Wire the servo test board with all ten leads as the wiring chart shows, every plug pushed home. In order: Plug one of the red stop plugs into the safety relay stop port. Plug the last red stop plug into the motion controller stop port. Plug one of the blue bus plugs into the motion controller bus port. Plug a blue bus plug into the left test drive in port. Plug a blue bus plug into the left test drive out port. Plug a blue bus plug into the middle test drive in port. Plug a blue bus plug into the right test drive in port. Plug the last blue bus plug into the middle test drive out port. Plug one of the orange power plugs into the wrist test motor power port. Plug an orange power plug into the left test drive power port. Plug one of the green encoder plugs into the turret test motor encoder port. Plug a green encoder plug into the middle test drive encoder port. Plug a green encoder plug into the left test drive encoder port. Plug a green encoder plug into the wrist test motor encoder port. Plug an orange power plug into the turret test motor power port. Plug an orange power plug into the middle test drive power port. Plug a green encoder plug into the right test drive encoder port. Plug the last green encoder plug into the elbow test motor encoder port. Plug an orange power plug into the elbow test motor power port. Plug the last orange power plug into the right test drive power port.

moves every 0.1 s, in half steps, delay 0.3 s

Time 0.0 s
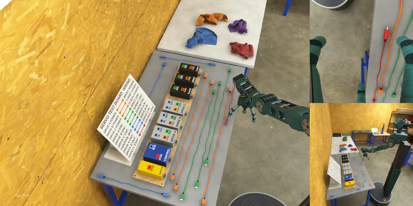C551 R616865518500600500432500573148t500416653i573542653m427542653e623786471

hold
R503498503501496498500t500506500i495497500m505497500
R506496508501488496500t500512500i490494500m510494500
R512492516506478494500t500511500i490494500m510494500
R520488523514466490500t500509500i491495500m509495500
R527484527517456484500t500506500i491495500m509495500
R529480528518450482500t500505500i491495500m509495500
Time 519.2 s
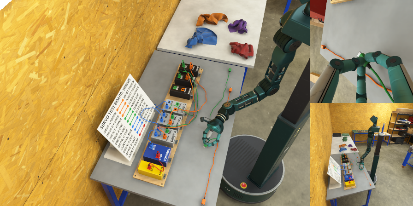C551 R557874470455570445545571554006t500499648i515508651m486508651e649821531

Ri476492485m524492485
Ri477492486m524492486
Ri477492486m524492486
Ri477492486m524492485
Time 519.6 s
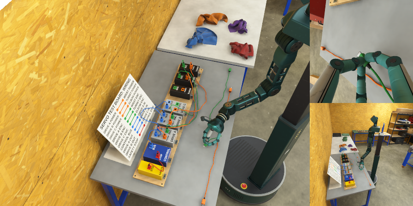C551 R557874470454571446546571553006t500499649i515508651m486508651e650821530

Ri476492486m524492485
Ri476492486m524492485
Ri476493486m524492485
Ri476493486m524493485
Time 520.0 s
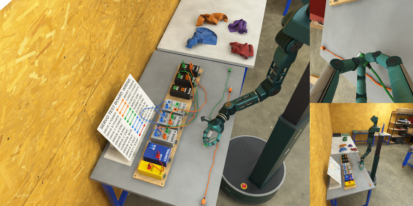C551 R557874470454570446546571554006t500499649i514508651m486508651e650821530

R499494502502498501500i476493486m524493485
R498486508505494504500i476493485m524493485
R497472516510488507500i476493485m524493485
R494458525518482510500t500501500i476493485m524493485
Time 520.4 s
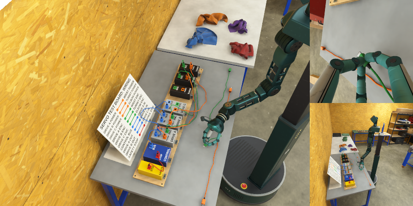C551 R557874470454571446546571553006t500499649i514508651m486508651e650821530

R492442533527476508500i476493486m524493485
R490430541533472508500i476493486m524493485
R488422545538470505500t500501500i476493485m524493485
R490418547542470500500t500500499i476493485m525493485
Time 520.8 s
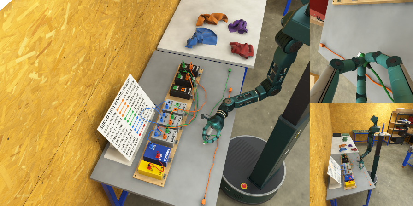C551 R556868473455572448538568562006t500499649i514508651m486508651e651821530

R487416548547472498500t500499500i476493485m525493485
R487418550549472496500i476493485m525493485
R482426551551472497500t500500501i476493486m525493485
R478436552551472499500i476493486m525493485
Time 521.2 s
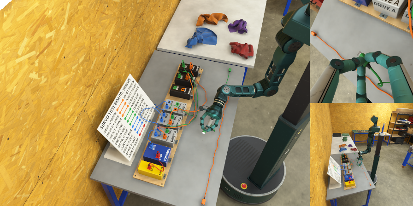C551 R555852483462583460519550584006t500499649i514508651m486508651e645821530

R471454554552470501500i476493485m525493484
R464478556553468504500i476493485m525493485
R456502556550464507500i476493486m525493485
R454520555546462512500i476493486m525493485
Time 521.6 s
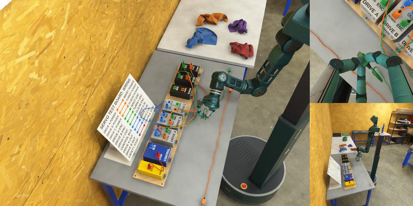C551 R551837495468593485502516599006t500499649i514508651m486508651e628818528

R452528554544458513500i476493486m525493485
R455532551542456513500i476493486m525493485
R458532548540454512500i476493486m525493485
R461532547536452511500i476493486m525493485
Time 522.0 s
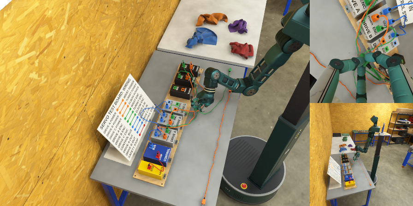C551 R542837508462592511477479595006t500499649i514508651m486508651e616814526

R461528545536452507500i476493486m525493485
R464526543535452502500i476493486m525493485
R467524540534452498500i476493486m525493485
R469524539532454497500i476493486m525493485
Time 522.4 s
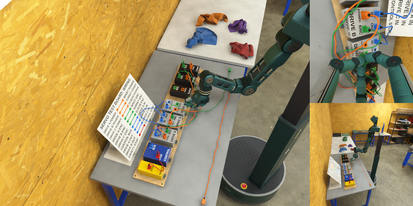C551 R532843519448583521452451573006t500499649i514508651m486508651e614813526

R473524542526462496500i476493486m525493485
R478526545518472495500i476493486m525493485
R483528547511484497500i476493486m525493485
R490532545i476493486m525493485
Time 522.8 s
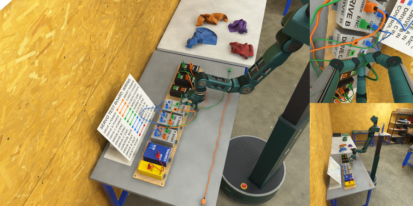C551 R525849528441577522432437538006t500499649i514508651m486508651e610811527

R493530538i476493486m525493485
R495526530i476493486m525493485
R496520520i476493486m525493485
R498514512i476493486m525493485
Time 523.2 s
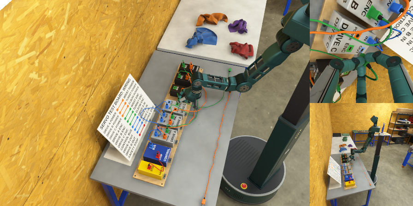C551 R521855537440577521426436522006t500499649i514508651m486508651e608810530

Ri476493486m525493485
R500502500i476493486m525493485
Ri476493486m525493485
R500500500i476493486m525493485
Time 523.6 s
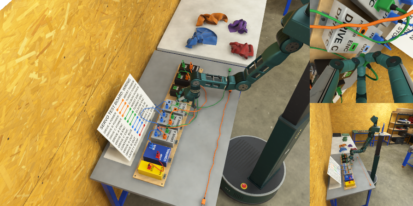C551 R520859542439577521426436522006t500499649i514508651m486508651e608810532

Ri476493486m525493485
R500502500i476493486m525493485
R500506500i476493486m525493485
R501512498i476493486m525493485
R501516498501500498500i476493486m525493485
R501518498501500496500i476493486m525493485
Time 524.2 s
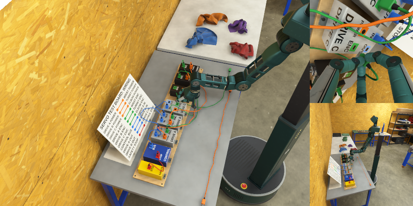C551 R520860542439577521427436523006t500499649i514508651m486508651e608810532

R501516498i476493486m525493485
R500514500i476493486m525493485
R502514501i476493486m525493485
R500510500i476493486m525493485
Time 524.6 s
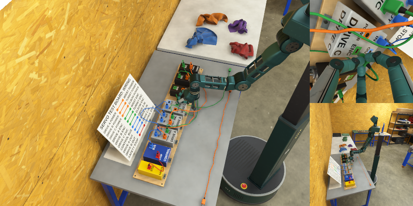C551 R520864542441578521426437522006t500499649i514508651m486508651e607809532

Ri476493486m525493485
R500506500i476493486m525493485
Ri476493486m525493485
R500504500i476493486m525493485
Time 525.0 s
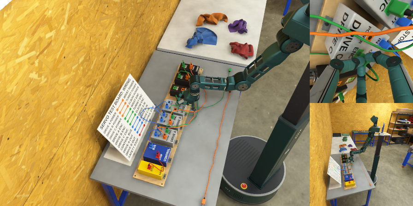C551 R520866542441577521426437522006t500499649i514508650m486508651e607809531

Ri476493486m525493485
Ri473492483m527491482
Rt500507496i466487474m535486473
R500506500t500508495i465486472m536486471
R500510500i465486472m536486471
R499514502t500506496i465487473m535486472
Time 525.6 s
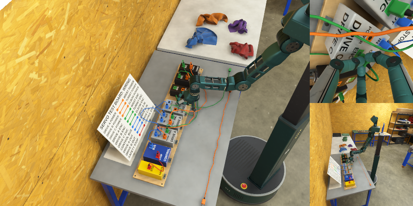C551 R520866542440577521426437522006t500499649i514508650m486508651e607809531

R499518502t500506497i466487474m534487473
R498522501498500499500i466487474m534487473
R498524501t500505498i466487474m534487473
R498524501i466487474m535487474
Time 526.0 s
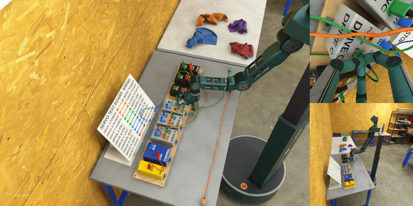C551 R520867542440577521426436522005t500500648i514508650m486508650e607809532

Ri465487473m535487473
Rt500516487i471483479m529483478
hold
hold
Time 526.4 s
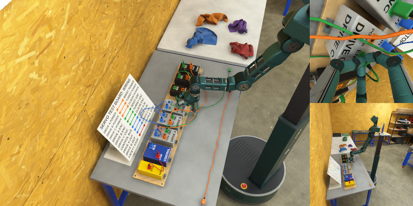C551 R520868542439577521427436523005t500500648i514508650m486508650e607809532

R498508501t500513491i473485481m527484481
R500500500t500506497i487493493m513492493
R500500500t500499500i499500500m501500500
Rt500498500i501500500m499500500
Rt500497500m499500499
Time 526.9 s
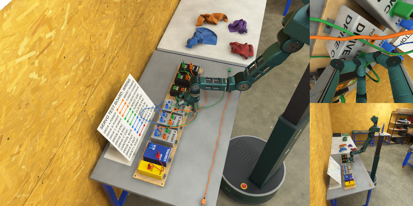C551 R520868542440577521426436523007t500502646i514508650m486508650e607810532

R502500501t500497500i501501499m499501499
R502494501t500496500i502501499m498501499
R504488499t500483504i508505501m492505501
R511476497t500481505i510506502
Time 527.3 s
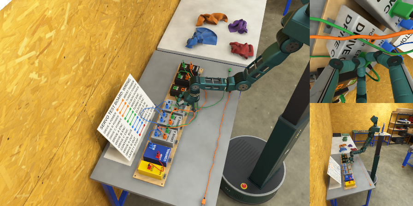C551 R520868542440577521426437523009t500500647i516509651m484509651e607810532

R517468493t500484504i506504502m495503502
R519466493t500492502i501501501m499500501
R516466495t500496501i498499500m502499501
R512474495i496498500
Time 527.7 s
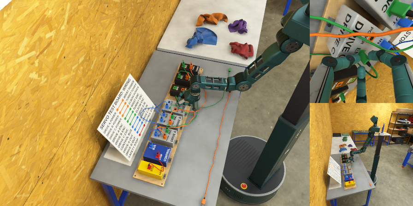C551 R521865542441578521426437523029t500485650i523513651m478513651e609810532

R507484496m502499500
R502492499
hold
hold
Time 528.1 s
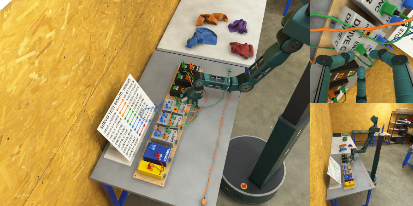C551 R525859540440578521426437523035t500476652i524514652m478513653e612812531

hold
R511498512506496500500
R523494526515490498500
R543494544527484494500
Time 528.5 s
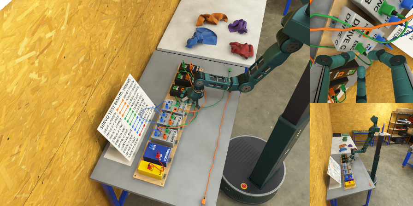C551 R525858540440578521426437523033t500476652i522512652m479512653e612812531

R559494562536478490500
R573498577545474484500
R581504585546472479500
R584510586547472470500
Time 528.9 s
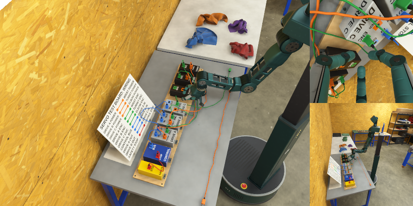C551 R532856547440576526423437507033t500476652i522512652m479512653e616814531

R586514587544474465500
R586516587541476460500
R587516585539478455500
R586516581534478452500
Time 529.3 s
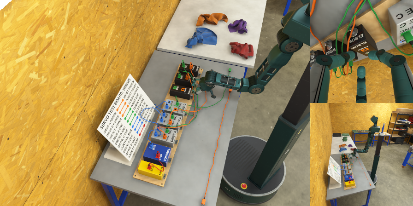C551 R549857565446575539416455471033t500476652i522512652m479512653e628818532

R585518578530480451500
R585520578528480448500
R583520578525480447500
R584522576521480444500
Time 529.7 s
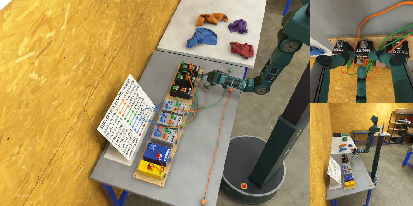C551 R567861584464578551414493449033t500476652i522512652m479512653e637820533

R584524576518482443500
R584528574514482441500
R586530574511482443500
R583536571509484444500
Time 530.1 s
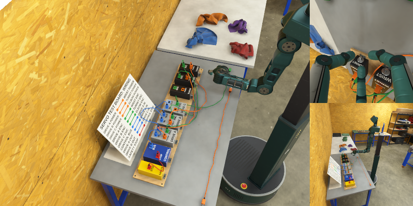C551 R586865600486579560428534439033t500476652i522512652m479512653e643821533

R578540566506486447500
R567538554501488456500
R552534541500490466500
R535524529500492479500
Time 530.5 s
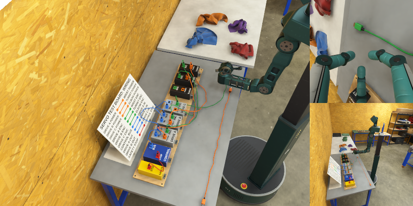C551 R604872616511575565456563435033t500476652i522512652m479512653e644821534

R520516517500496487500
R508508507
hold
hold
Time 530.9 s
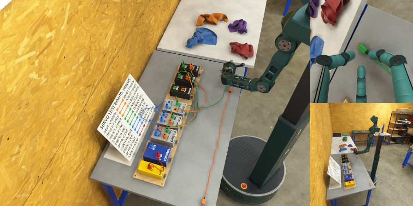C551 R615878624523571566475570433033t500476652i522512652m479512653e643821536

R502504507
R504510514
R508516521500498500500
R509520526
R509522526
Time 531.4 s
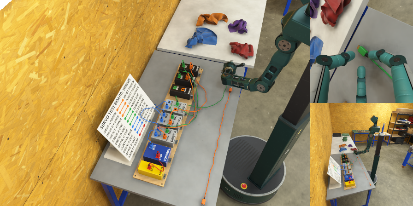C551 R615879625524571566477571433033t500476652i522512652m479512653e643821537

R506520521
R505518512
R502512507t500502500i498499500m503499500
R503506503t500504500i496498500m504497500
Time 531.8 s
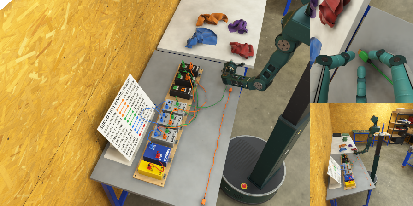C551 R617882630523571567477571433033t500476652i522512652m479512653e640820540

R502504501t500504500i496498500m504498500
R500506500t500503500i496498500m503498500
R500506500t500504499i495497498m506497498
R500506500t500510496i488493494m512493494
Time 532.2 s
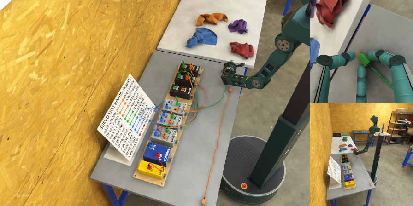C551 R618885632523571567477571433028t500478652i520511652m481511652e638819543

Rt500515493i482490489m519489489
Rt500511494i483490490m517490490
Rt500491504i501501502m498501502
Rt500493507i503502502
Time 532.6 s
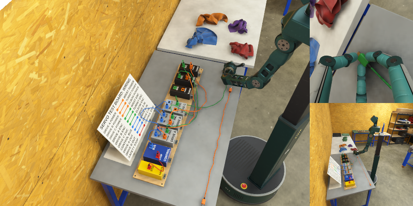C551 R618886632523571567477571433017t500485651i515509651m485509651e638819543

Rt500495505m498501501
Rt500502501
Rt500505500
hold
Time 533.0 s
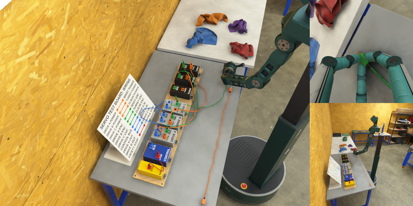C551 R618886632523571567477571433017t500486651i516509652m485509652e638819543

Rt500505500
Rt500505500
Rt500502499i498499499m503498499
Rt500506495i491495495m510494495
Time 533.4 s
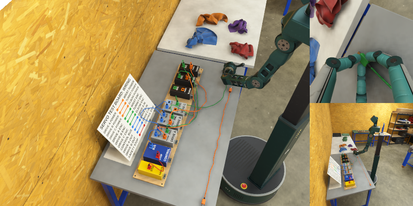C551 R618886632523571567477571433014t500490653i516509652m485509652e638819543

Rt500511492i483490491m517490490
Rt500513492i480488488m520488487
Rt500508495m520488487
R501498498i480489488
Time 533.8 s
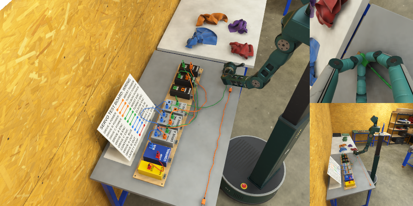C551 R618886632523571567477571433011t500495651i516509651m485509652e638819543

R499492498t500507496i480489488
R497480495t500506497i480489488m521489487
R497468491t500504498i479489488m521489487
R498460487i479489488m521489487
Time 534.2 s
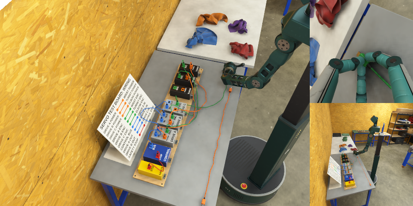C551 R618886632523571567477571433007t500499648i515509651m486508651e638819543

R495456488502500501500i479489487m522489486
R497464491i479490487m522489486
R498476493i478490487m522489486
R499486498t500503498i478490486m522490486
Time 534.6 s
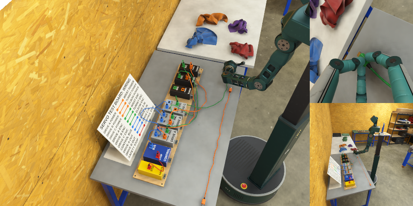C551 R617880630523571567477570433006t500500648i515508651m486508651e641820539

R498494499i478490486m522490486
Rt500503499i478490487m523490486
Ri478491487m523490486
Rt500503499i478491487m523490486
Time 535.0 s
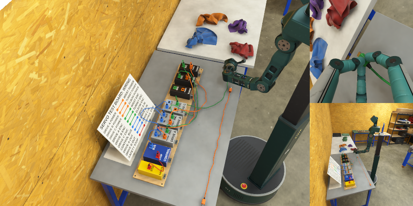C551 R617874629523571567477571433006t500500648i515508651m486508651e644821536

R501492498499502502500i478491486m523490485
R497482497496504507500i477491486m523491485
R494462494492508514500t500502499i477491486m524491485
R491440489487514521500i477491487m524491486
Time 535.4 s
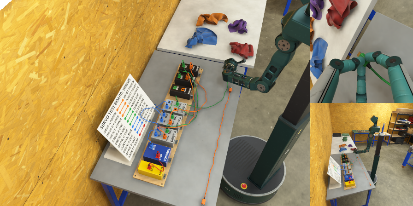C551 R616874629523571567477571433006t500499649i515508651m486508651e644821536

R488418486483518528500i477492486m523491486
R484404483479518533500i477492486m523492486
R479396479474514538500t500501499i477492486m524491485
R477396474469510539500i476492486m524491485
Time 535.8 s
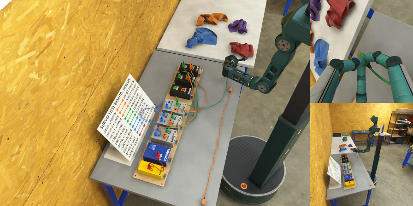C551 R615866627520576562466564431006t500499649i515508651m486508651e645821535

R470402468467504540500t500501500i476492486m524492485
R463416457464500541500i477492486m524492486
R454436446464496541500i477492486m524492486
R445456435465492539500i476492486m524492485
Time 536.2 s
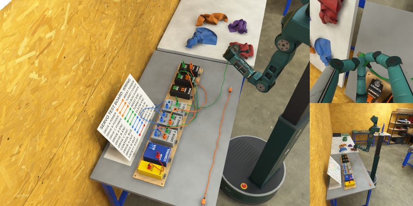C551 R611846622503589545445539426006t500499648i515508651m486508651e643821538

R436476428467494540500i476492486m525492485
R429494426468498543500i476492486m525492485
R423506430471504541500i476492486m525492485
R418512439471512539500i476493486m525492485
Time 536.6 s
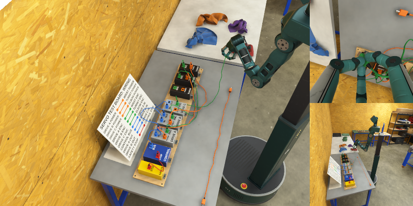C551 R600831610474594521441502419006t500499649i515508651m486508651e638819545

R415518451470522537500i476493485m525492485
R412522465469530532500i476493485m525492485
R411524475471536527500i476493485m525492485
R410524485472540523500i476493485m525493485
